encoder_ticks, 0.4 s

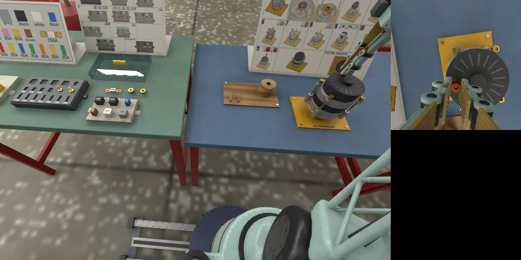R joints 28 22 110 0 47 -101, 618 -312 1021, 1 0 -100, -96 29 -1, 15. Torso joints 28. Base. Camera 49 215 1443, 53 3 -85, 7 -100 0
2367,2297,3305,2049,2583,895,15,28,0,0,2048

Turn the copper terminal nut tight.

2366,2298,3304,2048,2583,1337,10,28,0,0,2048
